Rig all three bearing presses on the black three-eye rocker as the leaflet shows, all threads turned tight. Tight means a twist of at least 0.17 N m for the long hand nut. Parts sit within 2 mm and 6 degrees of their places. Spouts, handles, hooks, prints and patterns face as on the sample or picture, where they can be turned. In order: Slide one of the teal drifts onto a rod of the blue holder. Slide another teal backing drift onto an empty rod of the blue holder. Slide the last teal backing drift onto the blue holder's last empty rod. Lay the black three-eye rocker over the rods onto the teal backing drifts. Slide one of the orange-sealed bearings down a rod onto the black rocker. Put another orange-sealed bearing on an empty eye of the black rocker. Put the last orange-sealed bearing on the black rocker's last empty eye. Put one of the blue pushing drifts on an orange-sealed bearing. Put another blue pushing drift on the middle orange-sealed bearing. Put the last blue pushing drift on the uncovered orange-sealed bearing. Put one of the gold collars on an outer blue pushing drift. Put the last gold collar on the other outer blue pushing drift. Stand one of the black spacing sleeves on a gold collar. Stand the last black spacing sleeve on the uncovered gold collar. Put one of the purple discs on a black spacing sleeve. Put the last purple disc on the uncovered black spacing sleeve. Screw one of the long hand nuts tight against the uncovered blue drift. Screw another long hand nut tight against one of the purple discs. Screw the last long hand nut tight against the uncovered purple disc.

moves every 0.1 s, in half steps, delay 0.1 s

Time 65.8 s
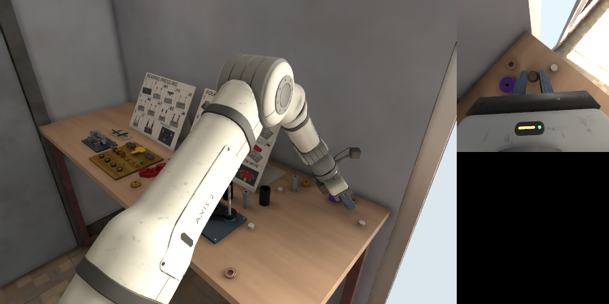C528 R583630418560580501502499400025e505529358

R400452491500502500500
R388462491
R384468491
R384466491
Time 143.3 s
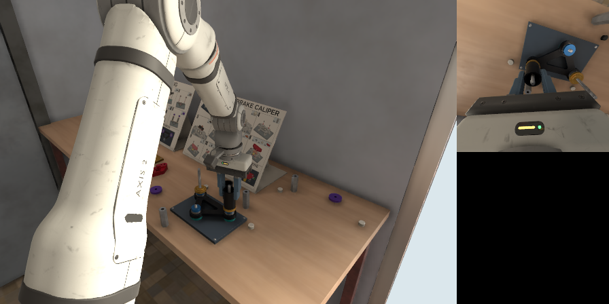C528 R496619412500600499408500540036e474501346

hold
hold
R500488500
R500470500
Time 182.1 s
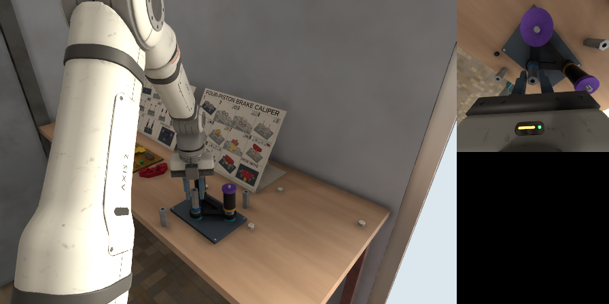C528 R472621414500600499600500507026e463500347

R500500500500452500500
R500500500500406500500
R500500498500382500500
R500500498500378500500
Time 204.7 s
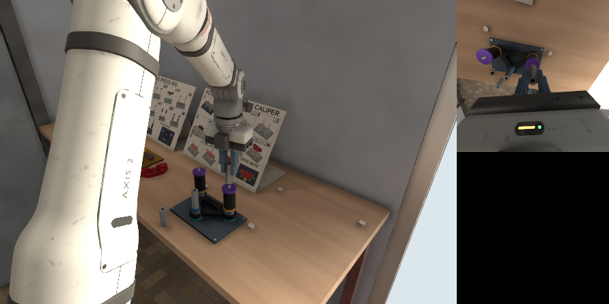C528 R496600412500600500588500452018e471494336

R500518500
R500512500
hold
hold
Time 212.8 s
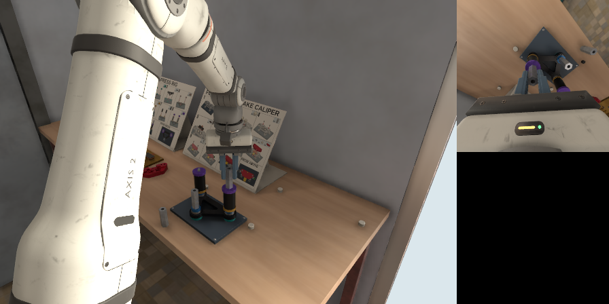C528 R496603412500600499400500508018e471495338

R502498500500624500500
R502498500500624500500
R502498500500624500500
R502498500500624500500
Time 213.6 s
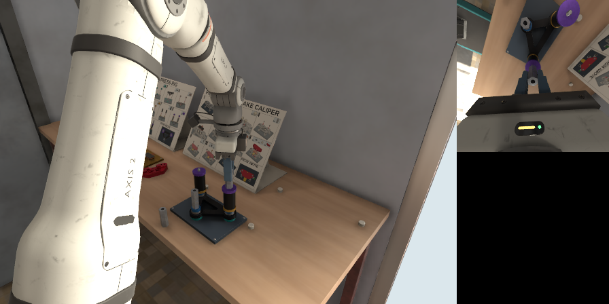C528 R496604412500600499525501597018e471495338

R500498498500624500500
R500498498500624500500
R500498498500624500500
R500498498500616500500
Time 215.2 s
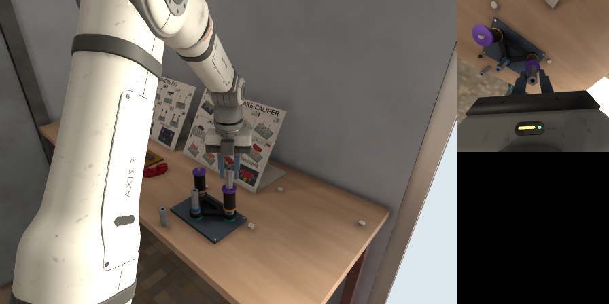C528 R496603412500600499600500494026e471495338

R498500500500382500500
R500500500500376500500
R500500498500376500500
R500498498500376500500
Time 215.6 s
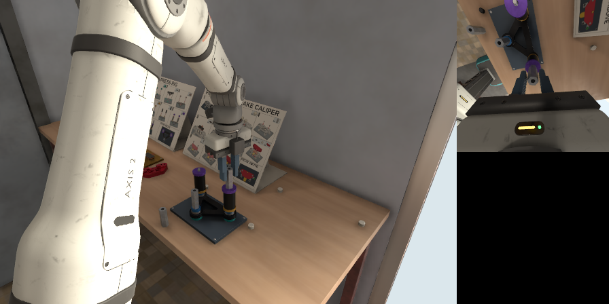C528 R496603412500600499573500569026e471495338

R500498500500376500500
R500500500500376500500
R500500500500378500500
R500500500500378500500
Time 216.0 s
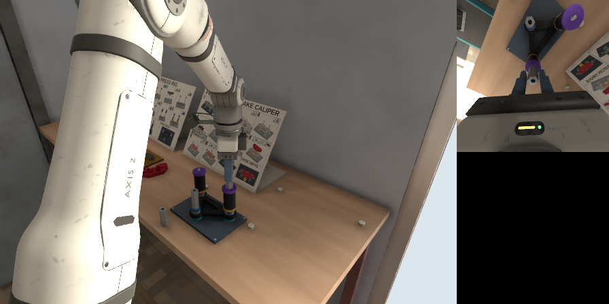C528 R496603412500600499494501600026e471495338

R500500500500376500500
R500500500500376500500
R500500500500376500500
R500498500500376500500
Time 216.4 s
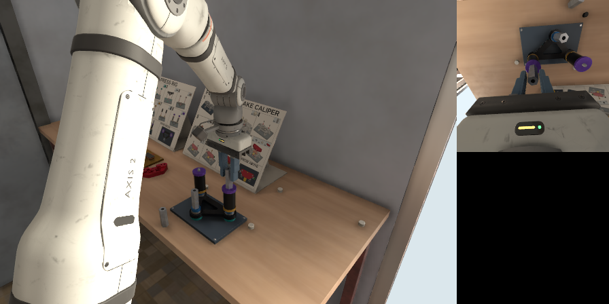C528 R496603412500600500420500560026e471495338

R500500500500376500500
R500500500500376500500
R500500500500376500500
R500498500500376500500
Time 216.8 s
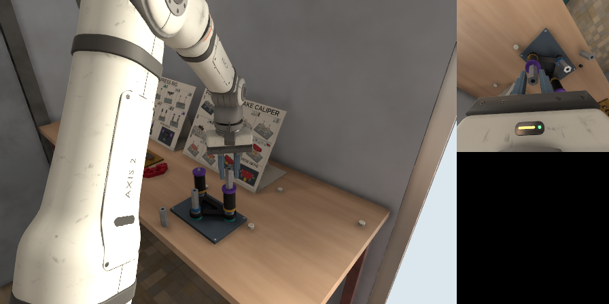C528 R496603412499600500403499477026e472495338

R500500500500376498500
R500500500500378498500
R500500500500378500500
R500498500500376500500
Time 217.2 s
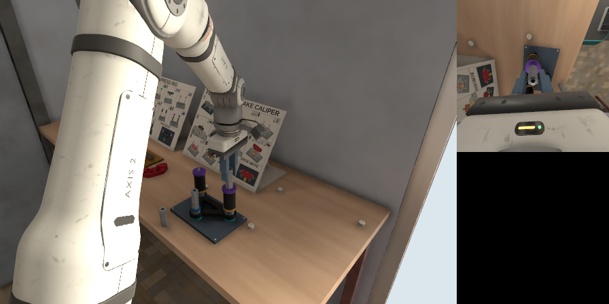C528 R496603412500600499445499416026e471495338

R500500500500376500500
R498500500500384500488
R500500500500424500500
hold
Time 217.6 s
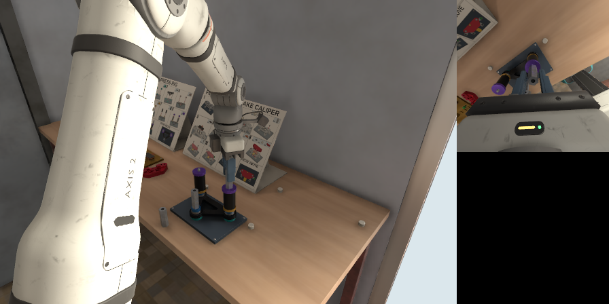C528 R496603412500600499535499406026e471495338

hold
hold
R500498500500500500500
R500498500500508500500
R500498500500548500500
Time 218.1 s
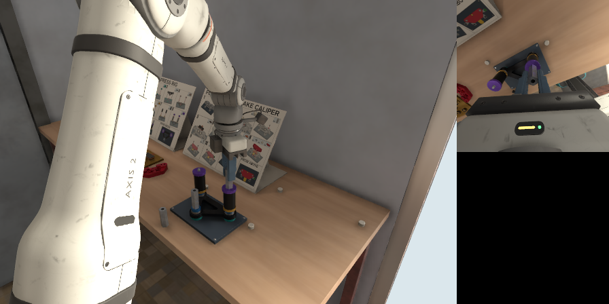C528 R496603412500600499540499408018e472495338

R500498500500594500500
R500498500500618500500
R500498500500622500500
R500498500500624500500
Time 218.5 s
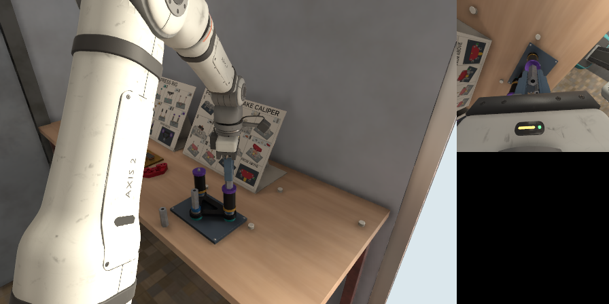C528 R496603412500600499477499403018e472495338

R500498500500624500500
R500498500500624500500
R500498500500624500500
R500498500500624500500
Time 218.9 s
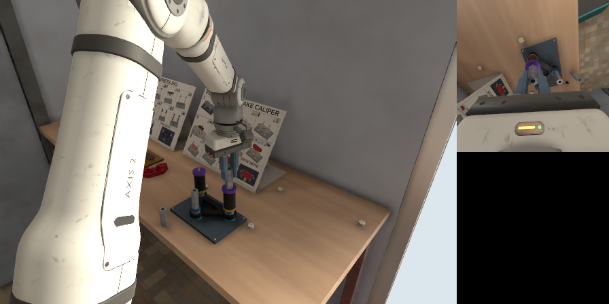C528 R496603412500600499416499446018e472495338

R500498500500624500500
R502498500500624500500
R502498500500624500500
R502498500500624500500
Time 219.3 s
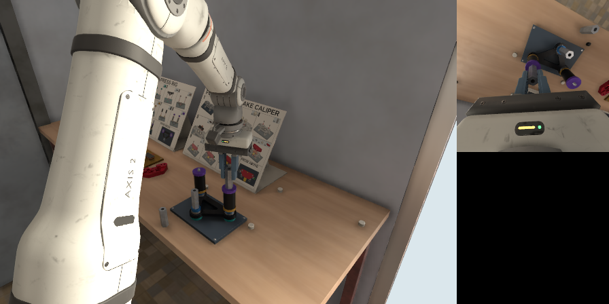C528 R496603412500600499408500540018e471495338

R502498500500624500500
R502498500500622500500
R502498500500622500500
R502498498500624500500
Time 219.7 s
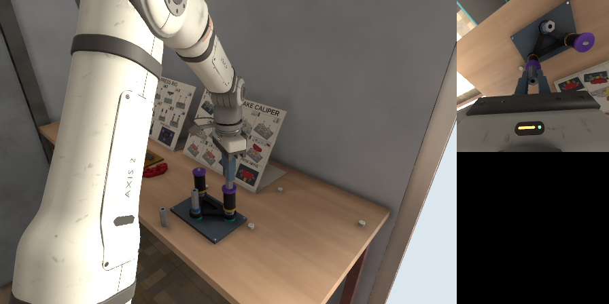C528 R496604412500600499471501596018e471495338

R502498498500624500500
R502498498500624500500
R502498498500624500500
R500498498500624500500
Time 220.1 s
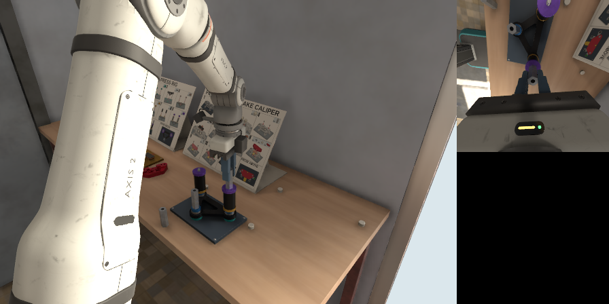C528 R496604412500600499555501584018e471495338

R500498498500624500500
R500498498500624500500
R500498498500616500500
R500496498500576500500
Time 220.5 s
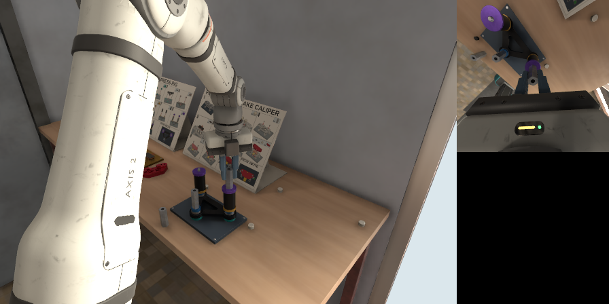C528 R496604412500600499599500512018e471495338

hold
R500496498500506500500
hold
hold
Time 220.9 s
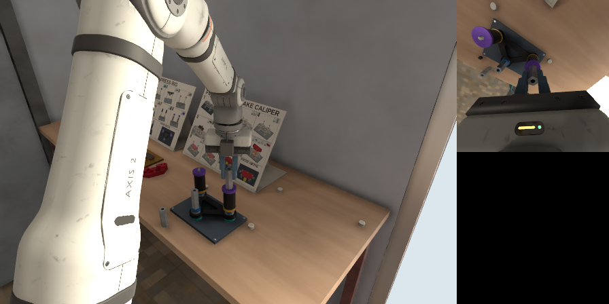C528 R496604412500600499599500489018e471495338

R500496498500498500510
R500496498500498500508
R500496498500500500500
hold
R500500500500492500500
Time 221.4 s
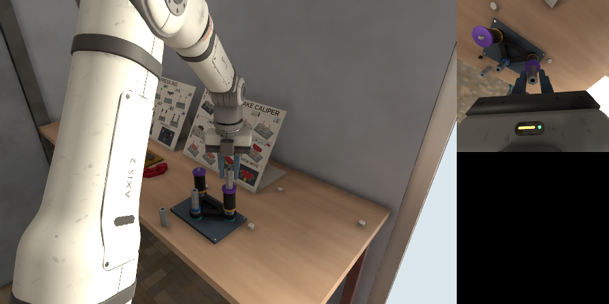C528 R496603412500600499599500489026e471495338

R500502500500452500500
R500500500500406500500
R498500500500382500500
R498500500500376500500
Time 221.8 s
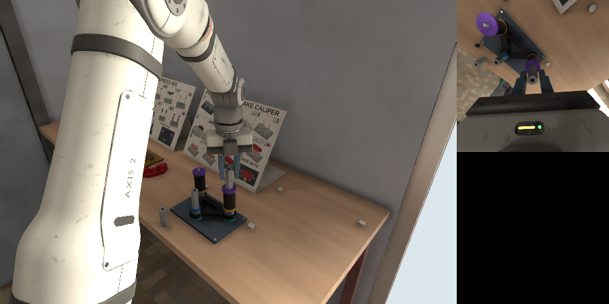C528 R496603412500600499598500521026e471495338

R500500500500376500500
R500500500500376500500
R500500500500376500500
R500500498500376500500
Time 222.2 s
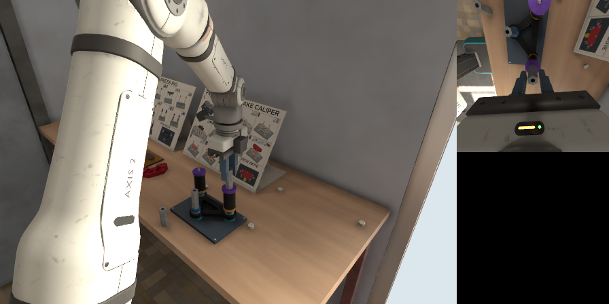C528 R496603412500600499547501588026e471495338

R500498498500378500500
R500498500500378500500
R500500500500376500500
R500500500500376500500
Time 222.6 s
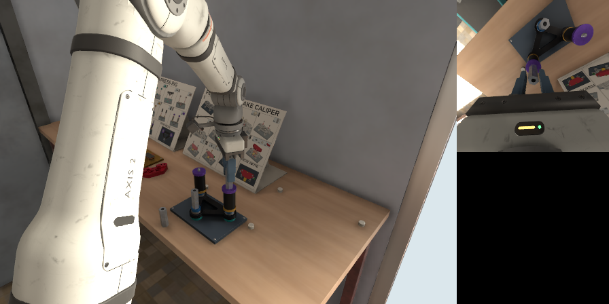C528 R496603412500600499473500596026e471495338

R500500500500376500500
R500498500500376500500
R500500500500376500500
R500500500500376500500
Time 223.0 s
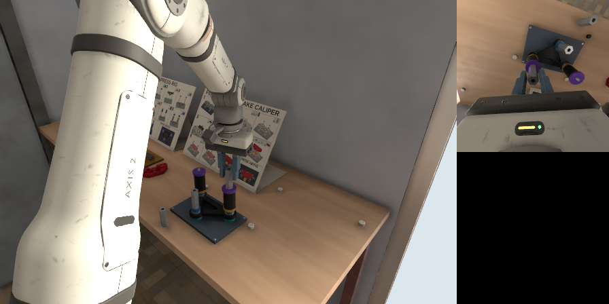C528 R496603412500600499405500531026e472495338

R500500500500376500500
R500500500500376500500
R500500500500376500500
R500500500500378498500
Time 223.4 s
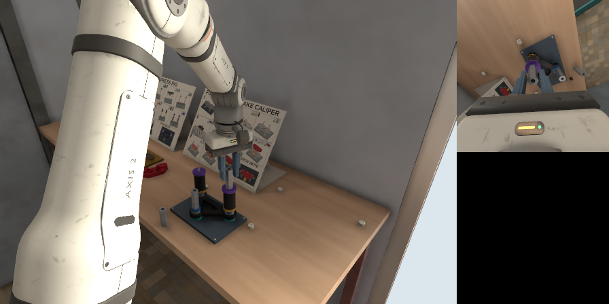C528 R496603412499600499415499447026e472495338

R500498500502378498500
R500498500500376500500
R500498500500376500500
R500500500500384500488
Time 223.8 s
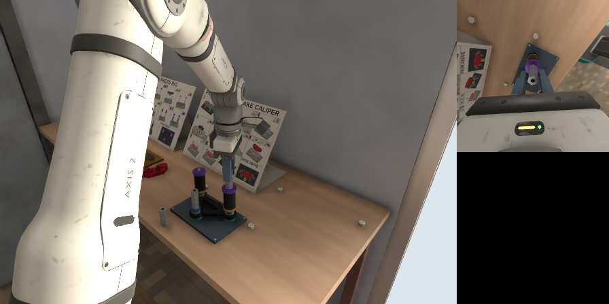C528 R496603412500600499486499401026e471495338

R498500500500424500500
hold
R500500500
hold
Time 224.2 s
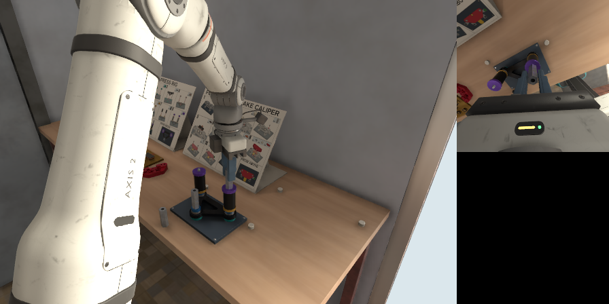C528 R496603412500600499540499408018e471495338

hold
R500500500500508500500
R500500500500546500500
R500500500500590500500
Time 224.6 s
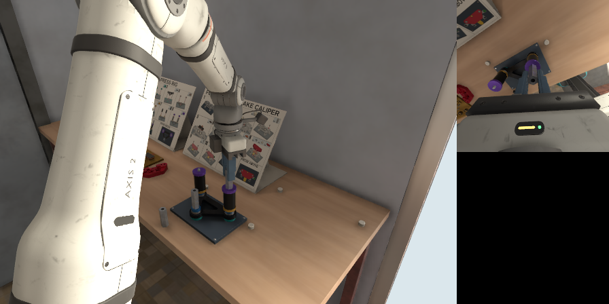C528 R496603412500600499536499407018e471495338

R502500500500616500500
R502500500500622500500
R502500500500622500500
R502500500500620500500
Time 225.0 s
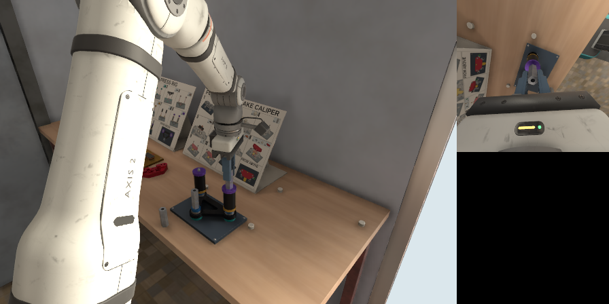C528 R496603412500600499458499409018e472495338

R502500500500620500500
R502500498500622500500
R502500498500622500500
R502500498500620500500
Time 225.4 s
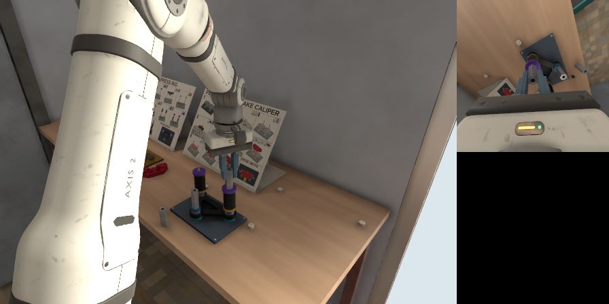C528 R496603412500600499404499472018e472495338

R502500498500620500500
R502500498500622500500
R500498498500622500500
R500498498500620500500
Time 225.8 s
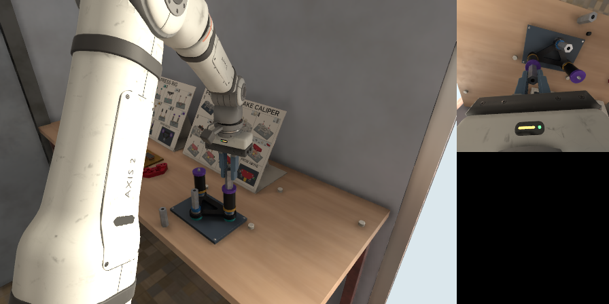C528 R496603412500600499416500554018e472495338

R500498498500620500500
R500498498500622500500
R500498498500622500500
R500498498500622500500
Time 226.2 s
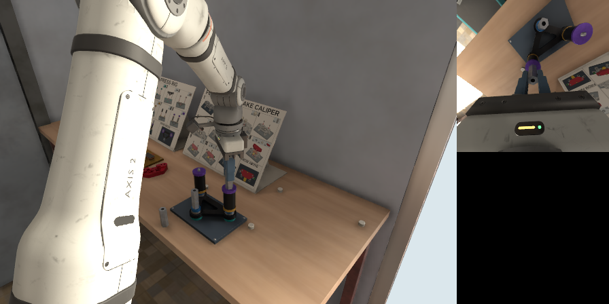C528 R496603412500600499486500599018e471495338

R500498498500620500500
R500498498500620500500
R500498498500622500500
R500498500500614500500
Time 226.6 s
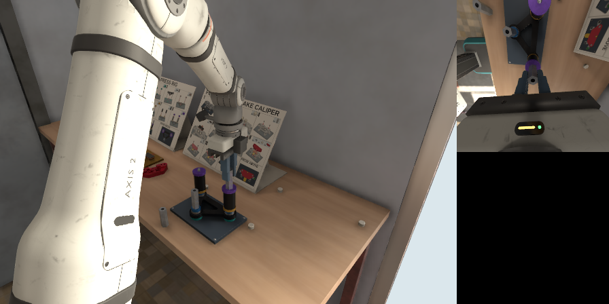C528 R496603412500600499565500576018e471495338

R500498500500576500500
hold
R500498500
hold
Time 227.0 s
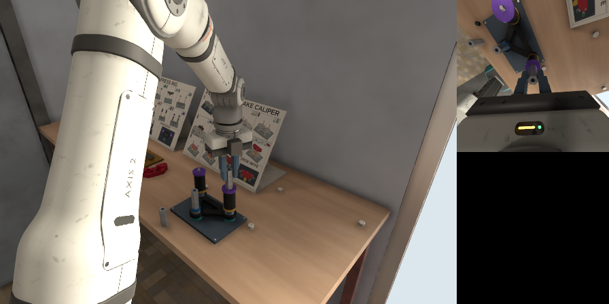C528 R496603412500600499590500543020e471495338

R500498500500506500512
hold
hold
hold
R500498500
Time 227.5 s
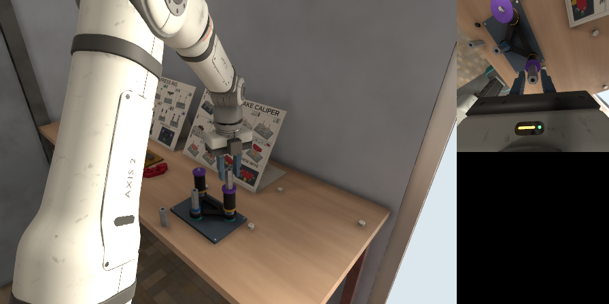C528 R496603412500600499591500541032e471495338

R500482498
R500462500500498500500
R495452507502488500500
R489458514500476500503
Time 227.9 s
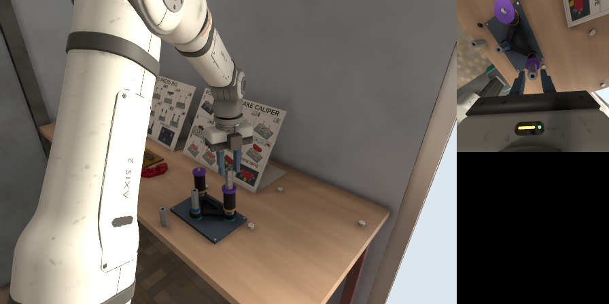C528 R496598412500600499591500542032e471494336

R481478527500452500500
R473494538500432500500
R467508541500420500500
R463516536500418500500
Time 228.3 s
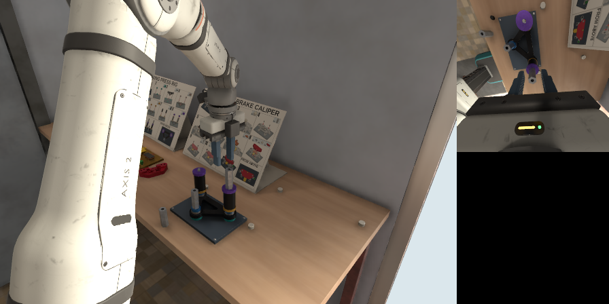C528 R491594418500600499569500572035e469495337

R464518533500418500500
R463520526500418500500
R464520522500416500500
R463522516500416500500
